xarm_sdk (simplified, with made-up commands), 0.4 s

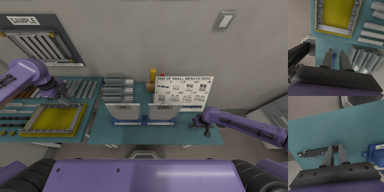R 338 -365 764, 0 0 -100, 0 100 0, 19. L 401 415 1011, 0 0 -100, 100 0 0, 26. Base. Head 0 55. Camera 122 0 1451, 57 0 -82, 0 -100 0
right.set_servo_cartesian([337.8, -365.0, 763.6, 179.9, -0.1, -180.0])
right.set_gripper_position(174)
left.set_servo_cartesian([401.4, 414.7, 1011.0, -180.0, 0.0, 90.2])
left.set_gripper_position(233)
base.move(0.0, 0.0, 0.0)
head.move(0.1, 54.9)

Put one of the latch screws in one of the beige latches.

right.set_servo_cartesian([337.9, -365.0, 754.3, 180.0, 0.0, -179.9])
left.set_servo_cartesian([401.6, 414.7, 1010.9, -180.0, 0.0, 90.2])
base.move(0.2, 0.0, 0.0)
head.move(0.0, 54.9)
